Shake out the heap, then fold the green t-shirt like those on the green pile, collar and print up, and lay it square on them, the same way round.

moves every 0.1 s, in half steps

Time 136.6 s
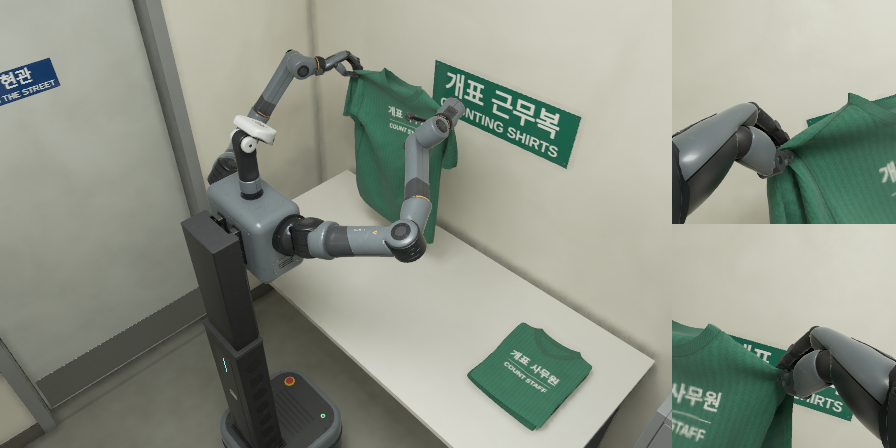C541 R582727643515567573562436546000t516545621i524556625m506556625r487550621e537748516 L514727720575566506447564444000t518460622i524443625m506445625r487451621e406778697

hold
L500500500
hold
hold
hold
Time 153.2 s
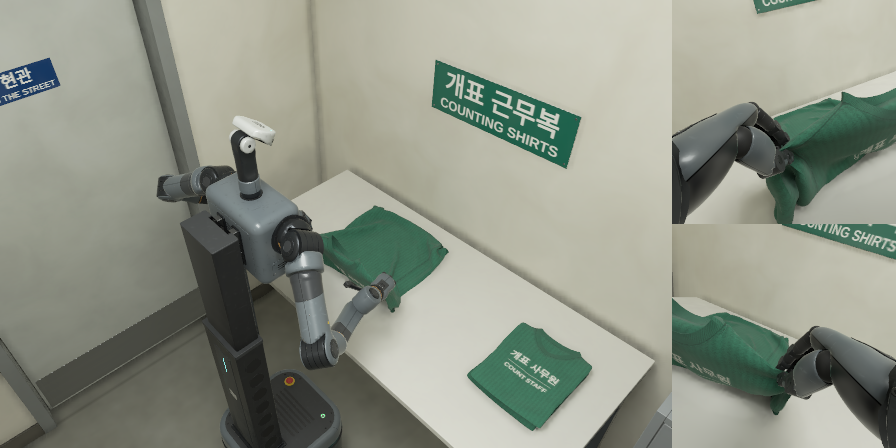C541 R526877595497588548567467566000t516545621i524556625m506556625r487550621e477814480 L459877672551585486427534440000t518460622i524444625m506445625r487451621e339803656

R459548464495498503500 L459548464499504510500
R459546464495498503500 L459546464499504510500
R457544465493498505500 L458544463499504510500
R455544463493500505500 L456544462501504508500t502475489
R456544462495500503500 L456544462499504507500
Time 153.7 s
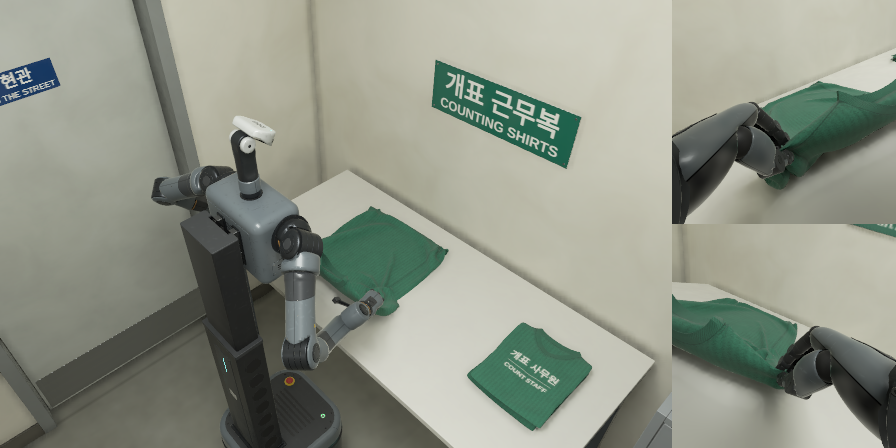C541 R515890586493590543567473569000t516545621i524556625m506556625r487550621e464814479 L447889662543589485423527443000t518460622i524444625m506445625r487451621e336803651

R455544460 L455544460500502506500r500501500
R455542460 L455540460
R453542459 L453540459m500510495
R452540461 L453540459502500501500
R455534463 L458536463503498503500
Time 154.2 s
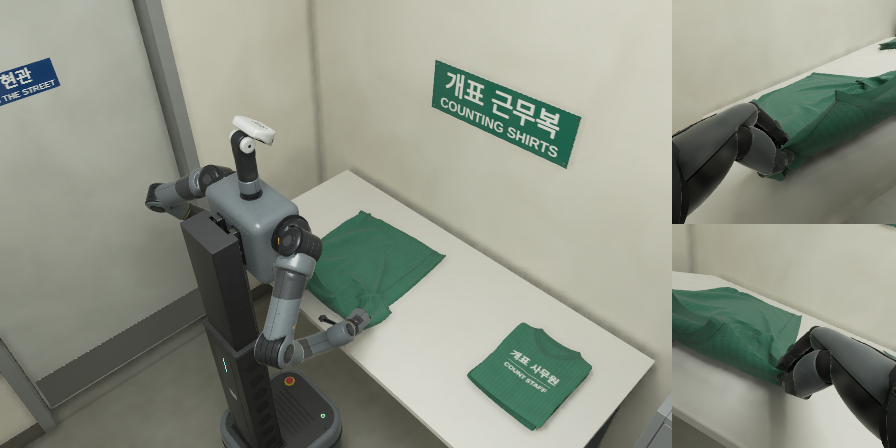C541 R503901575493591542567474569000t516545621i524556625m506556625r487550621e446814483 L435901652541590485422526443000t518460622i524443625m506445625r487451622e333803642

R462530467 L464530468
R473522476 L471522475
R482516484 L480514483
R491508492 L491508492
hold
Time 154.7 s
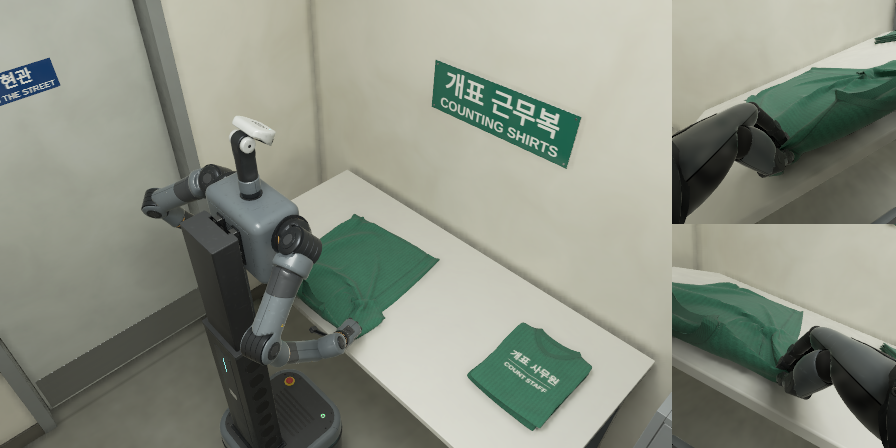C541 R496907570493591542567474569000t516545621i524556625m506556625r487550621e438813486 L428906646540591486422526443000t518460622i524443625m506445625r487451622e331804636

R500500500
hold
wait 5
L500502500 E500509
E500532
L500500500 E500564
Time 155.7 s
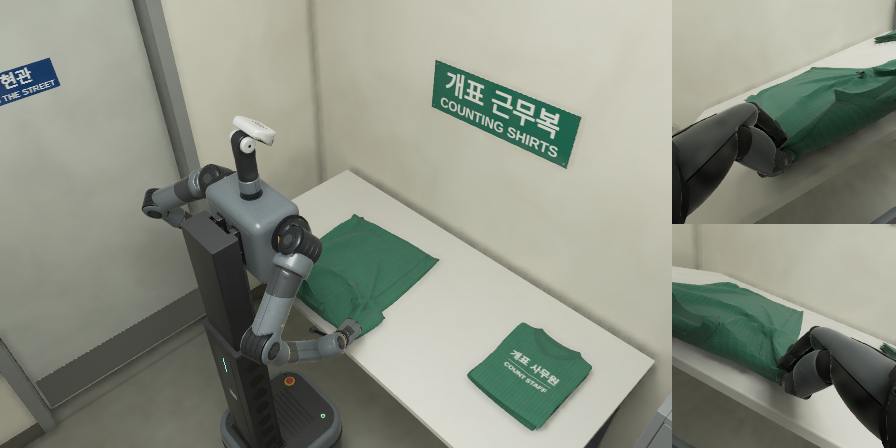C541 R496907570493591542567474569000t516545621i524556625m506556625r487550621e438813486 L429906646540591486422526443000t518460622i524443625m506445625r487451622e331804636

E500591
E500600
E500587
E500556
hold
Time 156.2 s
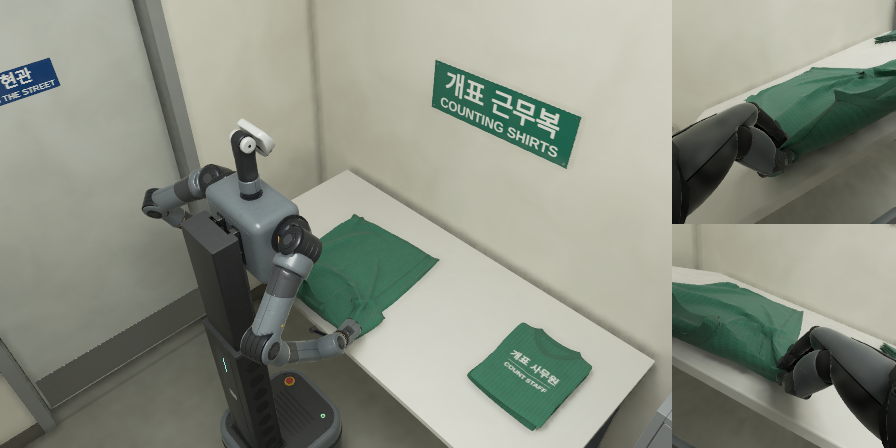C541 R496907570493591542567474569000t516545621i524556625m506556625r487550621e438813486 L429906646540591486422526443000t518460622i524443625m506445625r487451622e331804636

hold
hold
hold
hold
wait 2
R500500500503500497500 L500500500501500498500
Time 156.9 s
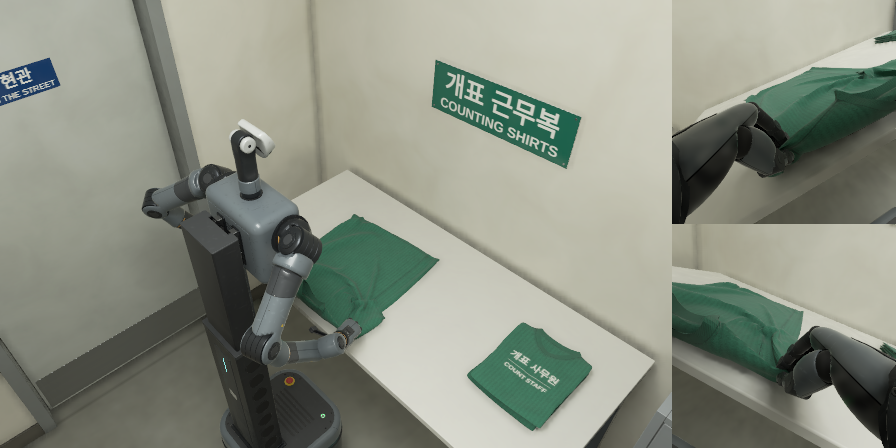C541 R496907570493591542567474569000t516545621i524556625m506556625r487550621e438813486 L429906646540591486422526443000t518460622i524443625m506445625r487451622e331804636

R498500499504500495500 L500500500504500495500
R498502499507500492500 L498502499508500491500
R498502499508500488500e464510535 L500504497511500488500e503510484
R496502499510502485500 L500504497512498486500e505512486
R496504499513502485500 L498504499513498485500
